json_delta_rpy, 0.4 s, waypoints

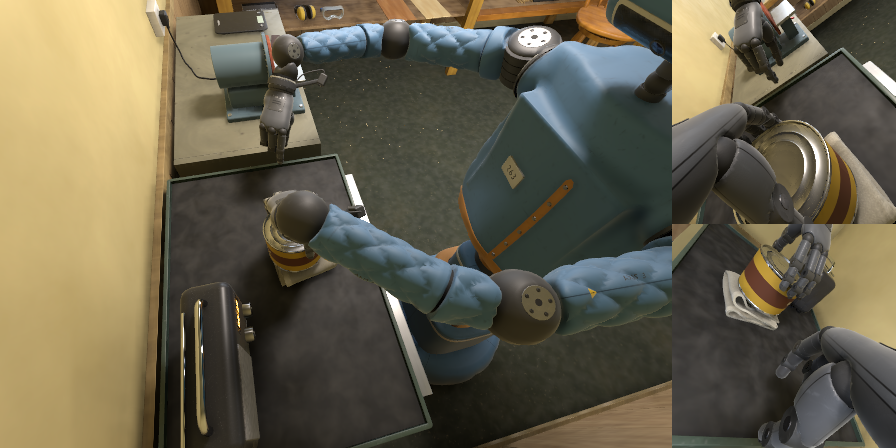R 610 -301 82, 13 9 -99, 42 90 14, 33, tips 17 12 124, 27 80 125, 6 44 75, -13 40 67. L 614 -41 112, -1 2 -100, -18 98 2, 96, tips 21 12 121, 30 -117 118, 6 -116 123, -18 -110 119. Camera 644 303 670, -17 -51 -84, -97 25 4

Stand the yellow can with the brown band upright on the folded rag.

{"right": {"position": {"x": -0.3, "y": -0.1, "z": 0.2}, "thumb": {"thumb_x": -0.1, "thumb_y": -0.1, "thumb_z": 0.0}, "index": {"index_x": 0.1, "index_y": -0.2, "index_z": 0.0}, "middle": {"middle_x": 0.0, "middle_y": 0.0, "middle_z": 0.1}, "ring": {"ring_x": -0.2, "ring_y": -0.2, "ring_z": 0.1}}, "left": {"position": {"x": -9.1, "y": -2.0, "z": -4.7}, "rotation": {"roll": -0.1, "pitch": -0.2, "yaw": -0.1}, "thumb": {"thumb_x": -1.0, "thumb_y": -37.0, "thumb_z": 3.0}, "index": {"index_x": 1.0, "index_y": 14.5, "index_z": 6.0}, "middle": {"middle_x": -1.0, "middle_y": 21.3, "middle_z": 3.0}, "ring": {"ring_x": -2.0, "ring_y": 3.1, "ring_z": 1.2}}}
